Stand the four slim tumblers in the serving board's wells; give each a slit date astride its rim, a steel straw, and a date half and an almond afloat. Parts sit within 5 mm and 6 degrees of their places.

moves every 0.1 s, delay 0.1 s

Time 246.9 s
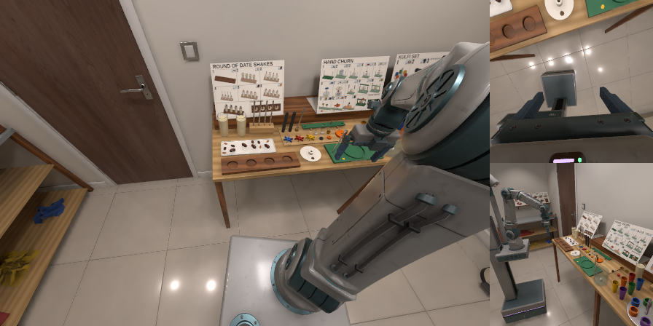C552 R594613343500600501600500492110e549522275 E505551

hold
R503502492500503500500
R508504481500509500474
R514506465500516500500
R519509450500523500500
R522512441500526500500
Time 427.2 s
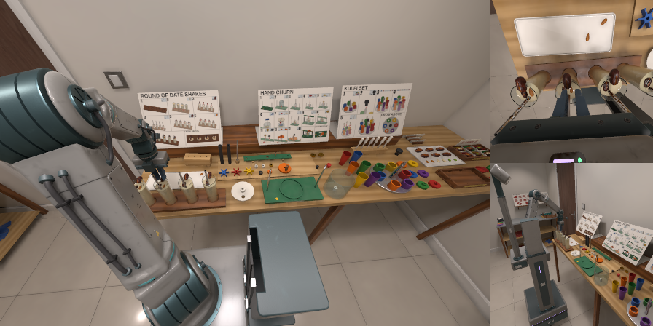C547 R412641359500600497600500508014e438531295 E405547

hold
hold
R497500509500514500523e498503508
R494500518499528500540
R493501521498536500531
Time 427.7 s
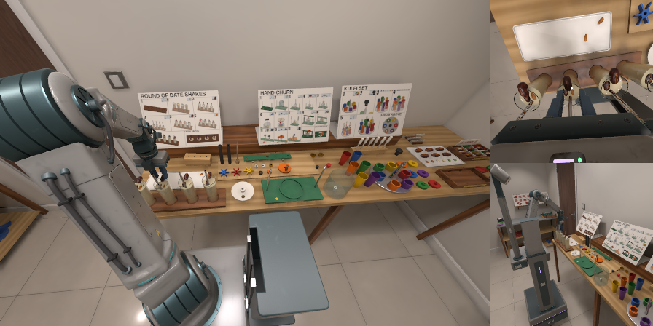C547 R411641362500600497600500495044e437531297 E405547

R494501518497539501529
R495499514496542502500
R495499512495543504517
R494500510494544506500
R494501507494545508500
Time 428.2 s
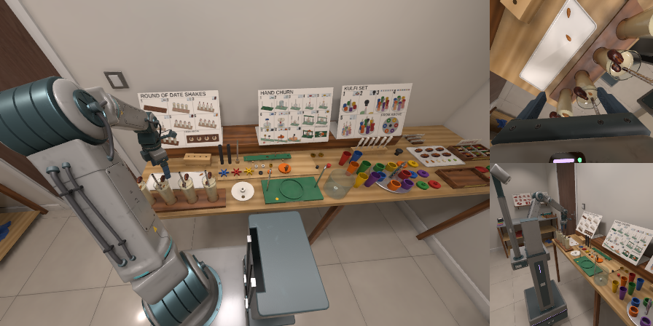C547 R408642370491599492569500428100e432536303 E405547

R495502504495546511500
R496502502497544511500
R498502500499528507500
R499504497500510503500
R499507497500501501500
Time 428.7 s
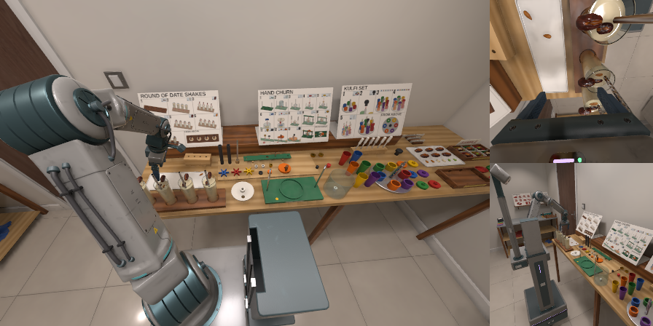C547 R406643372471596498509500400100e433535303 E405547

R500509497
R500512499
R500514500
R500513500
R500510500
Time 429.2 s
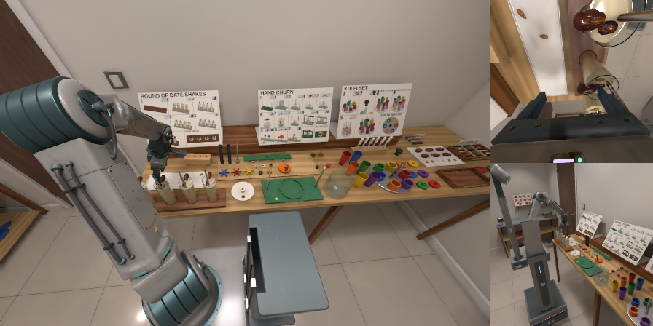C547 R406649371471596497509500400100e433536305 E405547

R501506500
hold
R500500501500501500500
hold
hold
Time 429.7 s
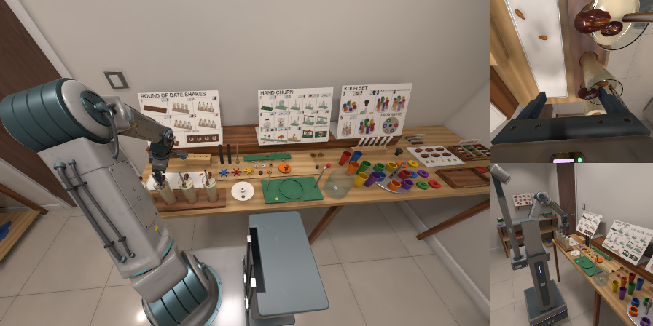C547 R406651371471596498508500400100e432537306 E405547

hold
hold
hold
hold
hold
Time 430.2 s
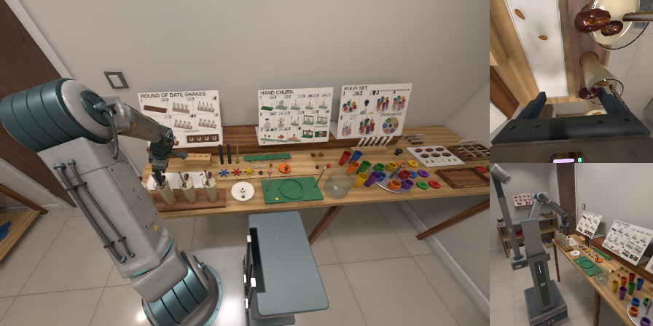C547 R406651371471596498508500400100e432537306 E405547

hold
hold
hold
hold
hold
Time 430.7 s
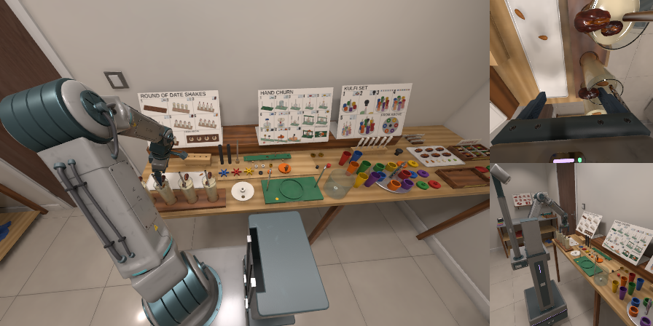C547 R406651371471596498508500400100e432537306 E405547

hold
hold
hold
R501499500
R501498500
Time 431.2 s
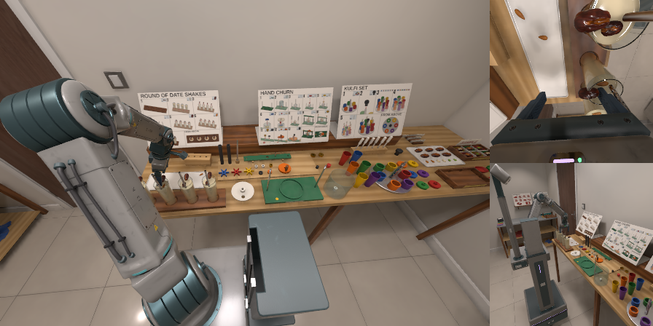C547 R406651371471596498508500400100e432537306 E405547

R500498500
R499498500
R500496500
R501492500
R502488500
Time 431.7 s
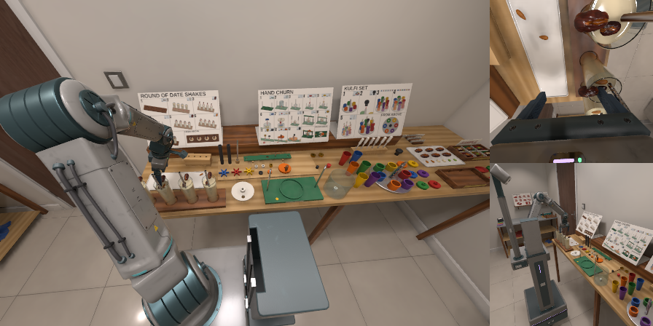C547 R406649371471596498508500400100e432537306 E405547

R504485501
R510484504
R515485506
R511490505
hold
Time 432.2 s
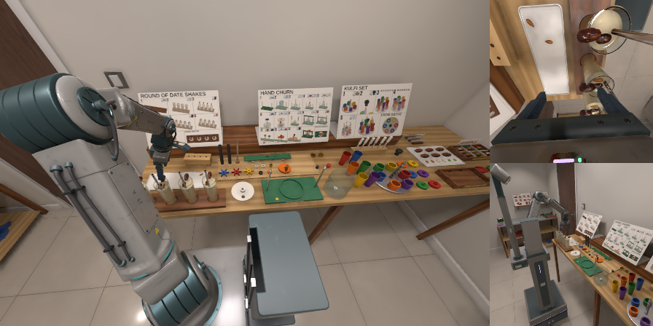C547 R411641373471596498508500400100e435535303 E405547

hold
hold
hold
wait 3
R499500499
hold
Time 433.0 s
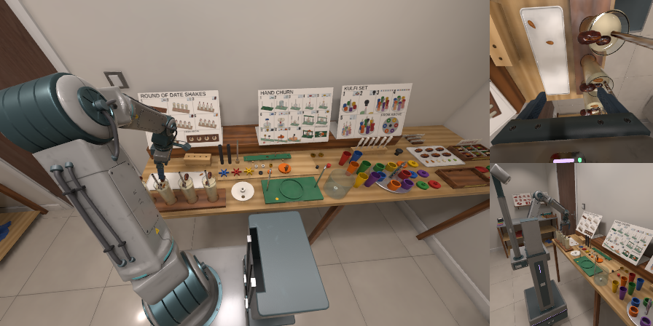C547 R411641373471596498508500400100e436534303 E405547

R500500500
hold
R500498506500500500460
R499494515500500500460
R501499520500493499460
R507514518501480497470
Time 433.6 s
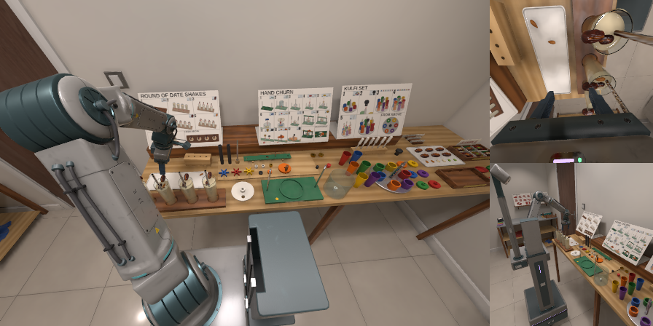C547 R410641375471596498508500400067e435535305 E405547

R511527513501469495476
R513533509502465495500
R514535507503463495500
R515535507504462495500
R515535508504462496500
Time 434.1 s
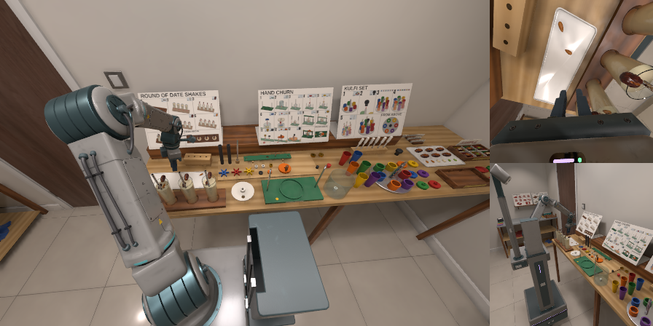C547 R416653383483598488558500418018e432545318 E405547

R515535509504463496500
R514534509505464497500
R513532508506466498500
R510526506505472499500
R507518505503480499500
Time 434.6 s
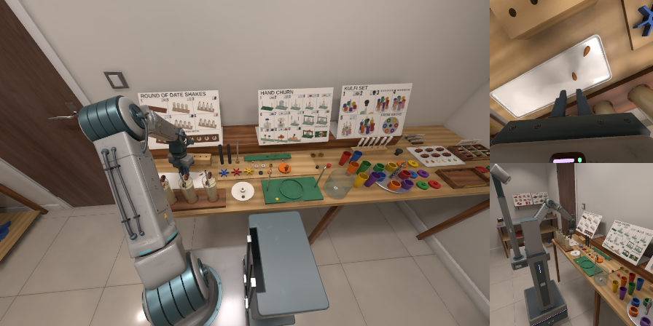C547 R423672387497599490596500472018e431554328 E405547

R504510503502488500500
hold
R501500500
hold
hold
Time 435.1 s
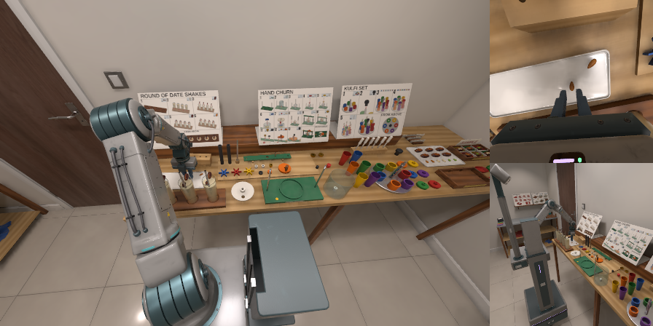C547 R425677389499600493600500492018e432556331 E405547

R501506501500502499500
R501513502500504499500
R500515502500504500500
R501513500
R501509500
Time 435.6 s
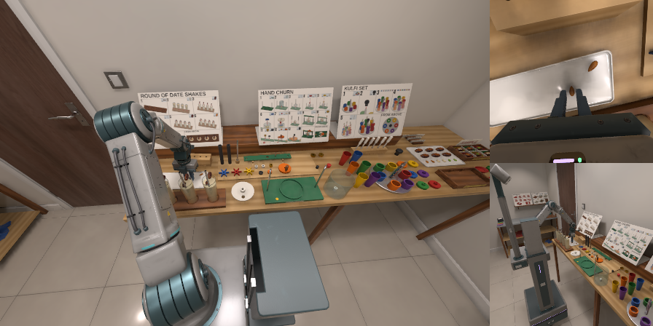C547 R426681389500600493599500488018e431559333 E405547

R500507500
hold
R500501499500500500497
R500499499500500500496
hold
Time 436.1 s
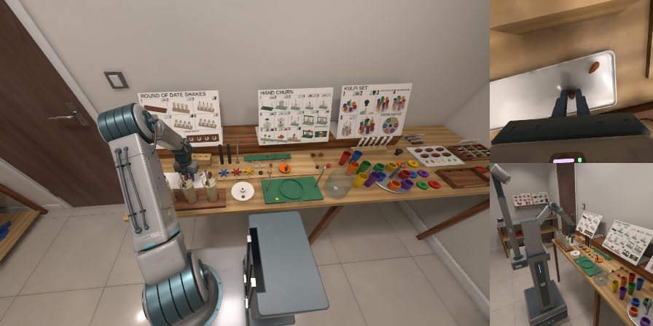C547 R426684389499600493599500488014e431561334 E405547

R500500500500500500497
hold
R500500500500500500497
hold
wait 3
R500487500e505491495
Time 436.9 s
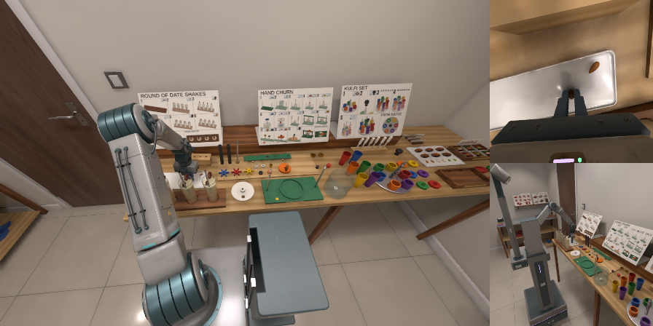C547 R426684389499600493599500488010e431561334 E405547

R501471499500499500500
R503454493500497500500
R505444487500495500500
R506438484500494500500
R508437482500494500500
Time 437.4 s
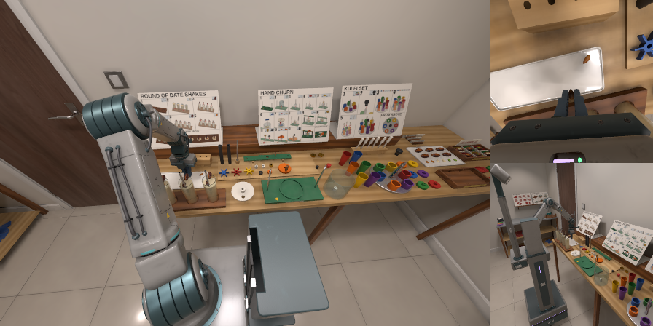C547 R427667386499600493600500492010e435550325 E405547

R509439476499494500500
R511445470499493500500
R516468460499493500500
R518493454499494500500
R514509463499496500500
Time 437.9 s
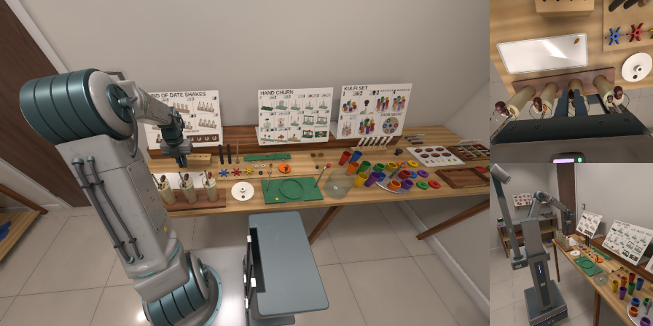C547 R433639372500600493600500504010e444532303 E405547

R509513478500497499500
R504509490
hold
hold
hold
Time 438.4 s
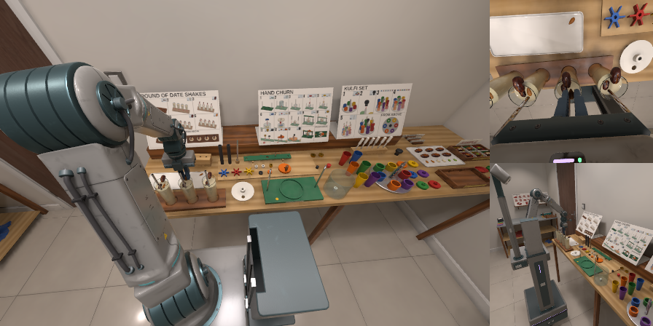C547 R437643361501600494600500508010e447529297 E405547

R500503499
R500506497
R500507496
R500506497
R500504499
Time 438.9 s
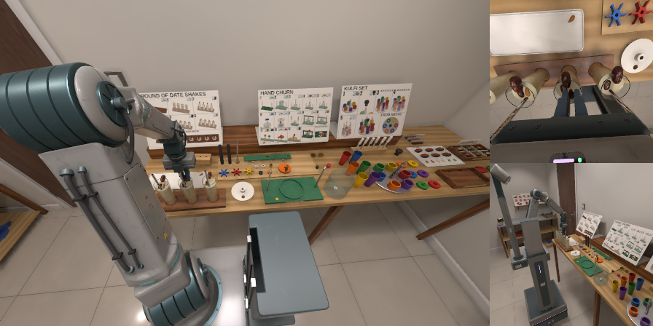C547 R437644360501600493600500508010e447529297 E405547

R500503500
hold
R500500499500500500504
hold
hold
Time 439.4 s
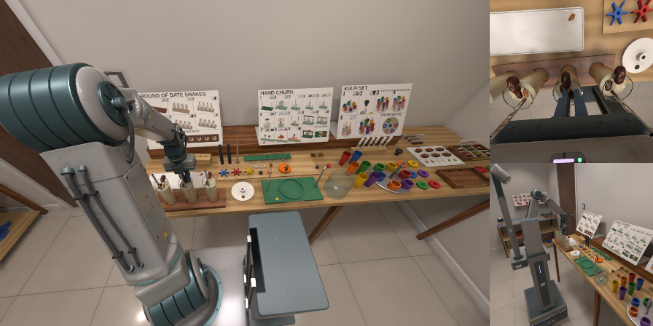C547 R437646360501600493600500508014e447530298 E405547

hold
R500499501
R500496501
R500492502
R500490505
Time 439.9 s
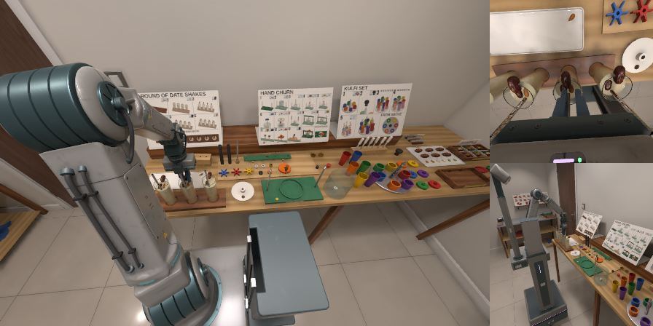C547 R437645360501600493600500508014e447529298 E405547

R500491507
R500495505
hold
hold
hold
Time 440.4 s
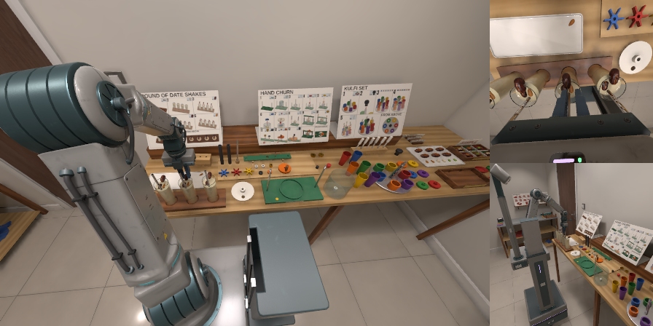C547 R437642362501600493600500508014e447529297 E405547

hold
hold
hold
hold
hold
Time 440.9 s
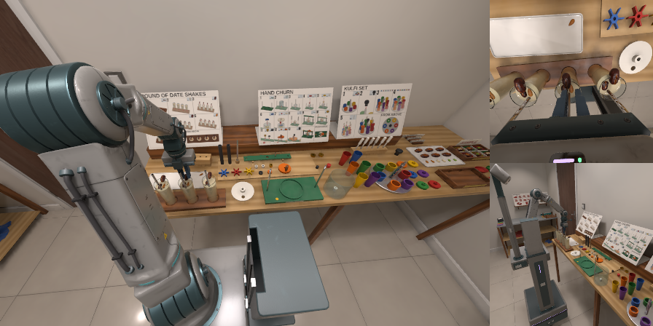C547 R437642362501600493600500508014e447529297 E405547

R500499500
hold
hold
hold
hold
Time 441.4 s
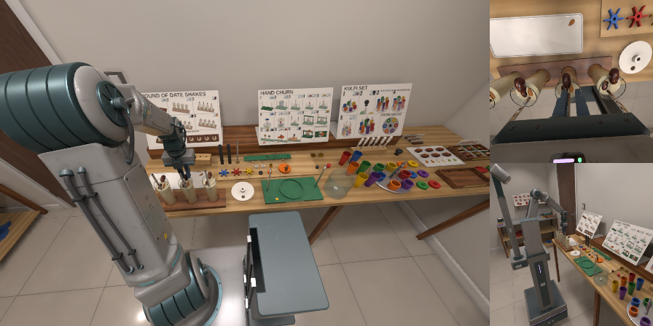C547 R437642362501600493600500508014e447529297 E405547

hold
R497500509500514500523
R494501518500528500540
R493501521499536500534
R494500518498539501529
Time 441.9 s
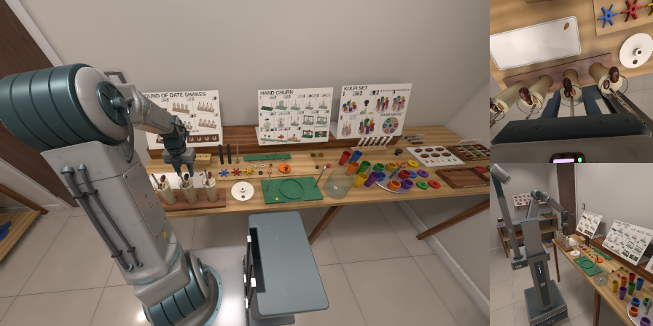C547 R436642366500600493599500488054e445530300 E405547

R494500514497541502500
R494500513496543503517
R494500510495545505500e500505509
R495500507495546508500
R496501504496546510500
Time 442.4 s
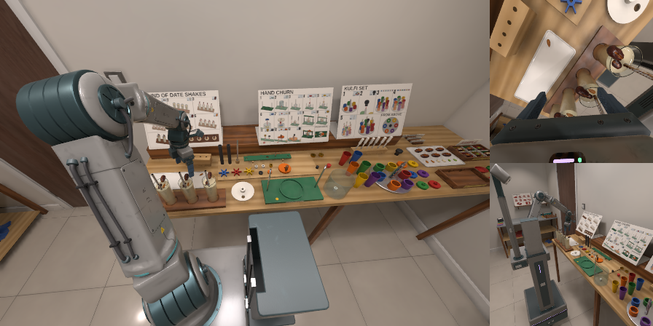C547 R433642373488599490563500422100e442534306 E405547

R495503502497544510500
R497503499498528507500
R500504498
R500506498
R499509497
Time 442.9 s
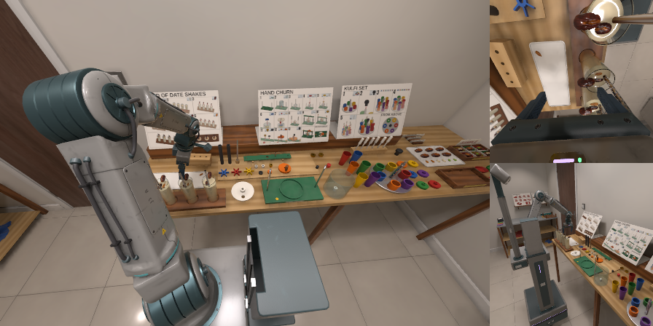C547 R431643374471596497508500400100e443534306 E405547

R500512498500500500500
R501515499
R500513500
R500510500
hold
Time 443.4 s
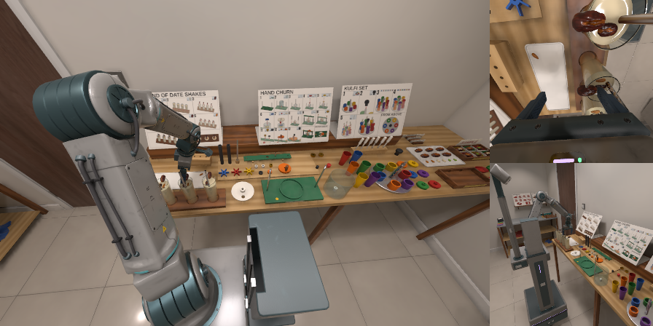C547 R431649373471596497508500400100e442535309 E405547

hold
R500500501
hold
hold
hold
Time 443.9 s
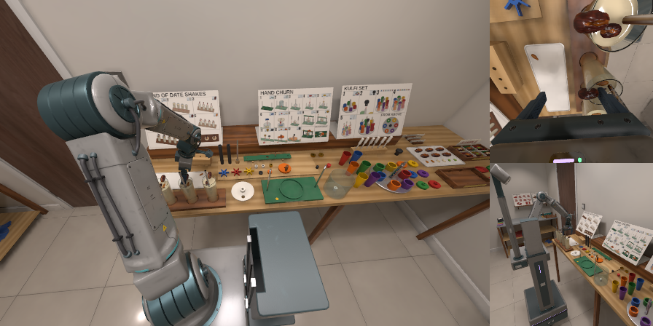C547 R431651374471596497508500400100e442536310 E405547

hold
hold
hold
hold
hold
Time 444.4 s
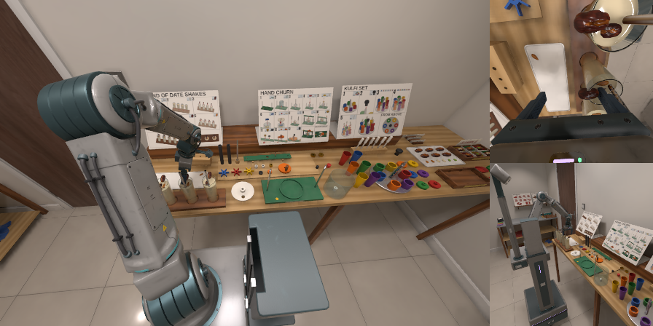C547 R431651374471596497508500400100e442536310 E405547

hold
hold
hold
hold
hold
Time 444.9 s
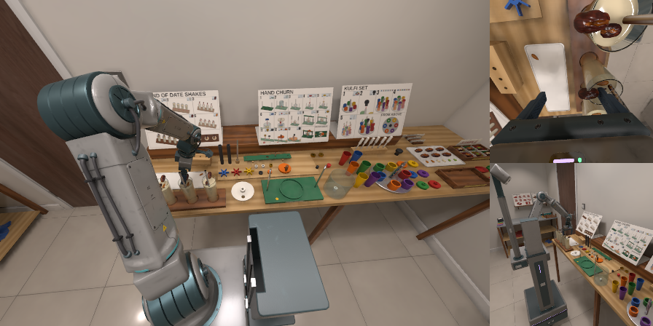C547 R431651374471596497508500400100e442536310 E405547

hold
hold
R500499500
R500498500
R500498500
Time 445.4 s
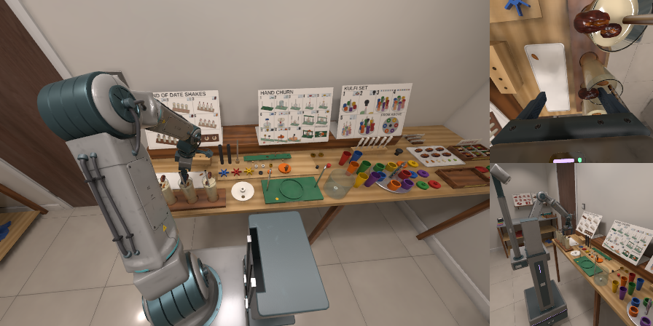C547 R431651374471596497508500400100e442536310 E405547

R500498500
R500495500
R500492500
R502489500
R505486501
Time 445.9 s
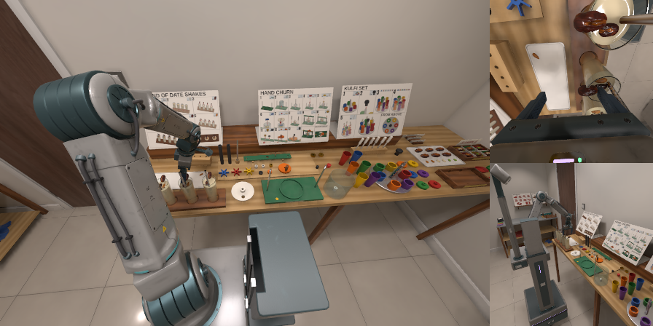C547 R431648374471596497508500400100e443535308 E405547

R510483504
R514484507
R510491506
R504497503
hold
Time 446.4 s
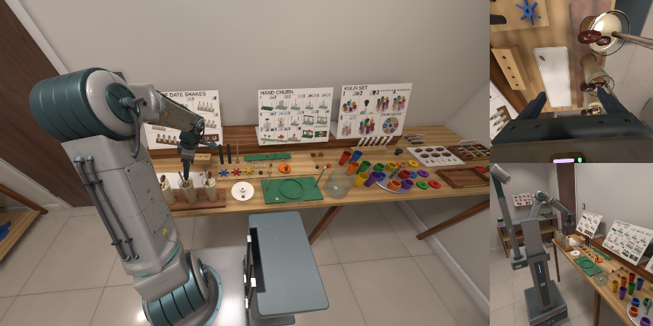C547 R436641376471596497508500400100e445534306 E405547

hold
R499496512500500500460
R498493523500497500460
R499499521500484499460
R500508511501469498463
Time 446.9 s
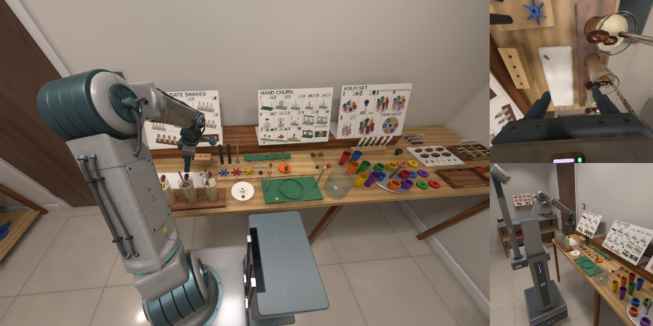C547 R436640379471596497509500400082e444535310 E405547

R501513505501461498500
R501514504501459498488
R502515505501458498500
R502515504502458499500
R503515505502459499500
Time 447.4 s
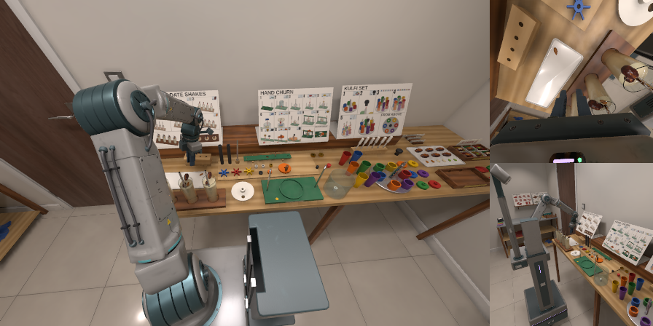C547 R436646385482597482570500429018e442543320 E405547

R503514505502459499500
R502514506502458499500
R502514506502458500500
R502514507503459500500
R503515507503459500500
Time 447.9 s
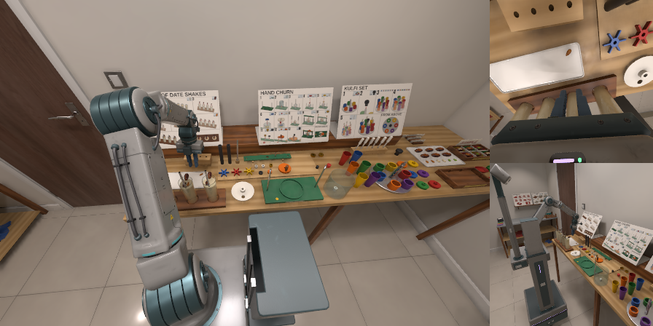C547 R437653388499598479600500498018e441548326 E405547

R502515507502458501500
R501515508502458501500e507504506
R501514508502458502500e508502505
R501514507502459502500e507502504
R500514508502459502500
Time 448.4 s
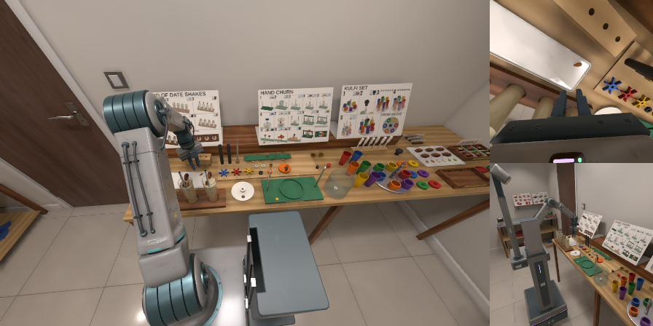C547 R438661392511599488572500569018e443551330 E405547

R500515508501458502500
R500514508501458503500
R499514507500459503500
R499514507500459503500
R499515507500458503500
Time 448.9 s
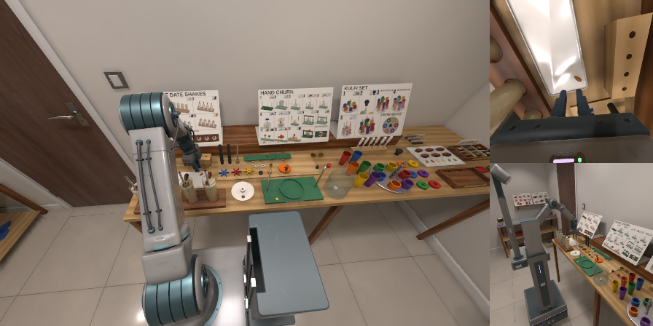C547 R438669396512599499504500600018e448553333 E405547

R500514507499460503500
R500512506499463502500
R499509505500472502500
R499507502500482501500
R500503501500491501500
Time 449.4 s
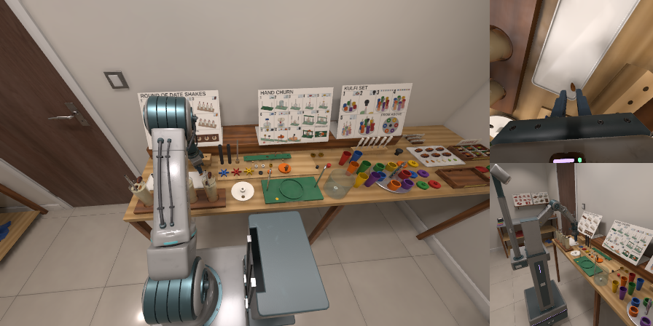C547 R438676399506600504440500580018e457556337 E405547

hold
R500500500500500500500
hold
R500501500500500500497
R500506500500499500497
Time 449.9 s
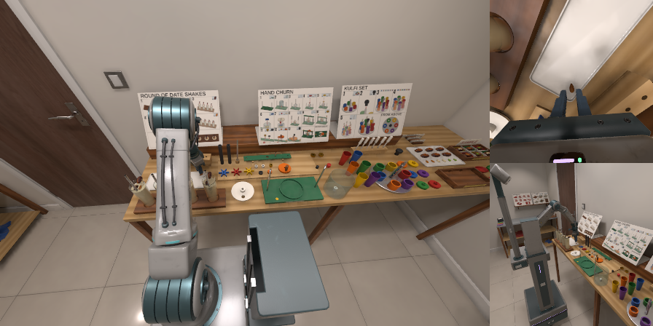C547 R438677400505600505434500575018e458557338 E405547

R500513501
R500516501
R500514501
R500510500
R500506500
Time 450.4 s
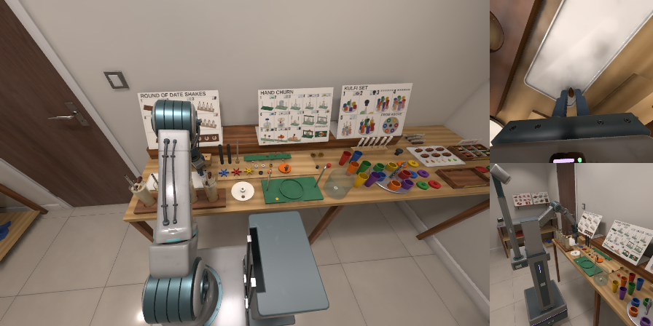C547 R438682400505600505433500574015e457561340 E405547

R500503500
R500501500500500500497
R500501500500500500496
hold
hold
hold
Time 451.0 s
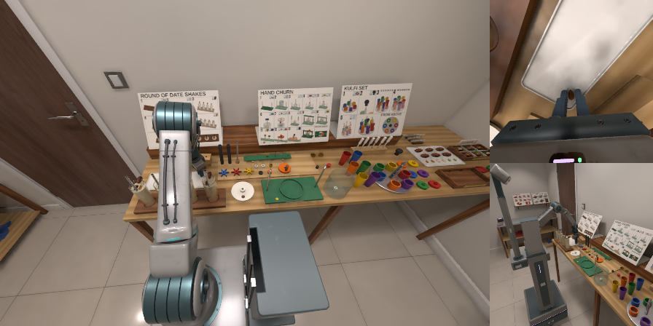C547 R438684400505600505433500574015e457562341 E405547

hold
R500500499500500500497
hold
R500501500
R500501500500500500497
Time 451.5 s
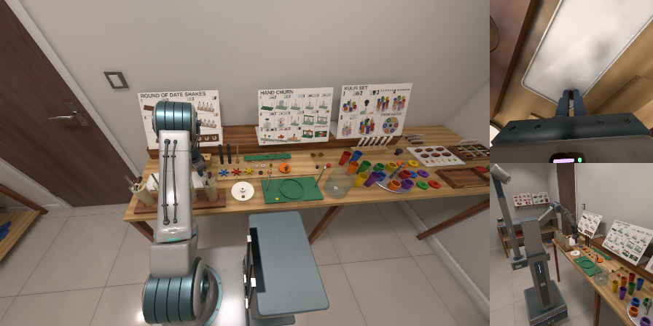C547 R438684400505600505433500574007e457561341 E405547

hold
hold
R500497500500502500500
R500493500499506500500
R499492498499516499508
R498495496498526499500
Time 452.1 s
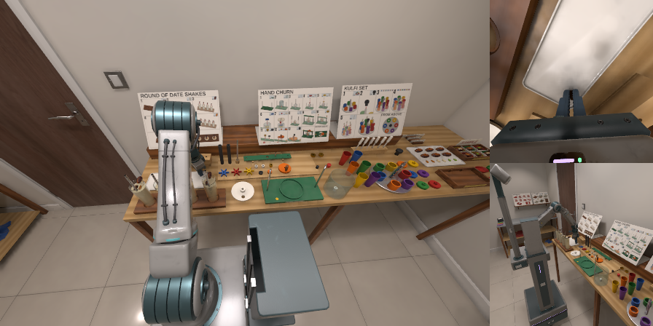C547 R438683400505600504436500577006e457561341 E405547

R497497495496534499500
R497498495494539499500
R497499495492540499500
R497499495490540500500
R497499495488540502500
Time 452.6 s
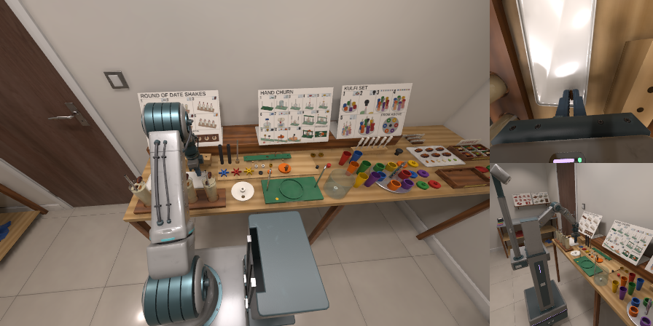C547 R436681398506600494485507599007e451562341 E405547

R497499495486539505500
R497500494485538508500
R497500495486536510500
R497500496488531510500
R497500497491524509500
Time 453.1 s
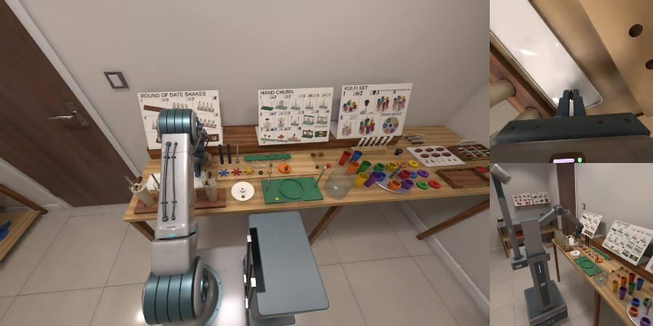C547 R435681395482594470556535575007e457569346 E405547

R498503499494514505500
R499505499497506502500
R500504499
R500502499501500500510
R500500500
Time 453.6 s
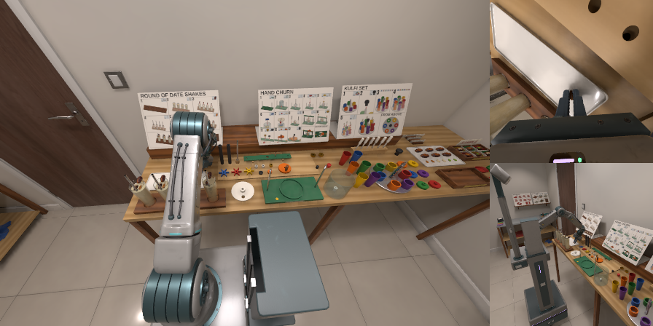C547 R434682394466588467568547556007e462572348 E405547

hold
hold
R501501500
hold
hold
